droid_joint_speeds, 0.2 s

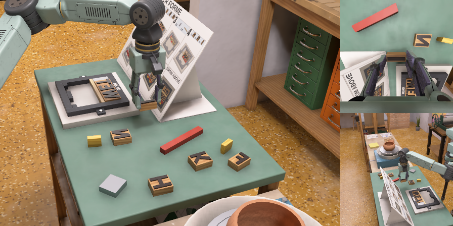R joints -54 111 76 103 67 97 42, 689 -18 100, 1 0 -100, -99 10 -1, 49. Torso joints 568. Base. Camera 253 -916 713, 41 73 -55, 88 -47 4

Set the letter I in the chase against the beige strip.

[-0.68, -0.08, -0.27, 0.53, -0.06, 0.04, 0.06, 0.67, -0.001, 0.000, 0.000, 0.00]
